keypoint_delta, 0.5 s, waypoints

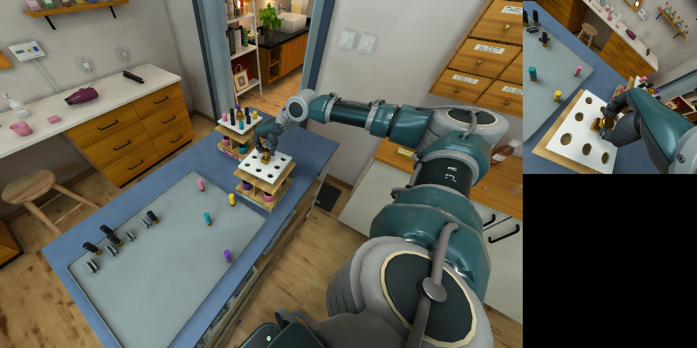R 22 477 522, 2 100 -3, -84 3 54, 23, tips 15 26 125, 23 62 126, 6 65 126, -10 41 62, -22 40 56. Base. Head -39 48. Camera 715, 1 76 65, 100 -2 0

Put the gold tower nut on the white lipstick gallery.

R504511500480501507506499491t500502500i500500499m500498499r500500501l500500501 B500500500
